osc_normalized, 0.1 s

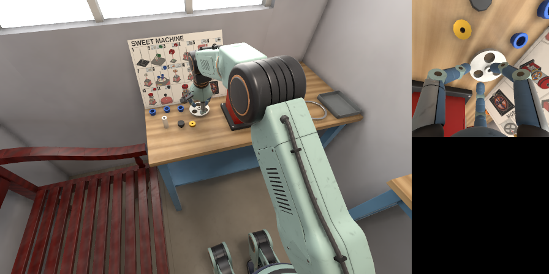R 663 39 56, 20 -2 -98, 98 -7 20, 43, tips 0 -29 147, 25 15 147, -25 15 147. Base. Camera 63 189 619, 59 -17 -79, -28 -96 0

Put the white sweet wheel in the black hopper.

[-0.003, 0.001, -0.047, 0.000, 0.000, 0.000, 0.40, 0.000, 0.000, 0.000, 0.000, 0.000, 0.000, 0.000, 0.000, 0.000, 0.000, 0.000, 0.000]
